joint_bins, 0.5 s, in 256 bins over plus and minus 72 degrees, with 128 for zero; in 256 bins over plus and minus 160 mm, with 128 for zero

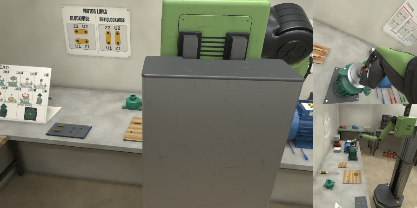R joints 25 16 79 -69 26, 617 -323 198, 2 0 -100, 89 -46 1, 9, tips 17 30 106, 18 63 108, 6 45 63, -11 43 56. Torso joints 923. Base. Camera -520 86 767, 89 2 -46, 3 -100 2

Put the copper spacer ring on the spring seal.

128 128 128 129 128 0 128 126 130 127 131 130 128 128 128 128 128 128 128 128 128 128
